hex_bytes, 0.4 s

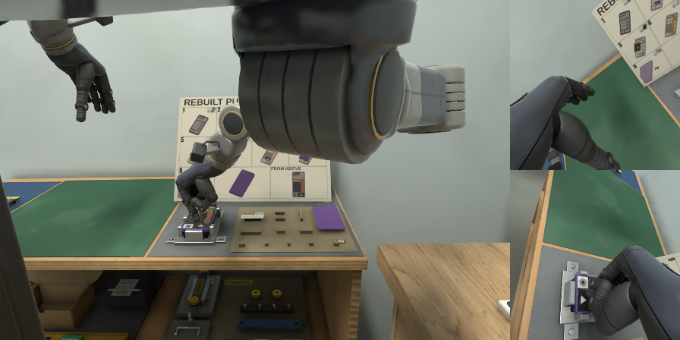R -132 312 652, 1 100 0, -88 1 47, 0, tips 21 44 81, 17 48 124, 6 43 74, -10 40 66, -22 38 60. L -329 91 699, 0 100 0, -5 0 -100, 96, tips 15 12 123, 21 -106 124, 4 -106 125, -13 -107 122, -28 -104 102. Base. Camera 362, -1 31 95, 100 3 0

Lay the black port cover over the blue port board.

81680D84D7EC8017F0FFF8008008008008008008008008008008008008008008008048017FF800800800000800800800800800800800800800800800800800800800800800800
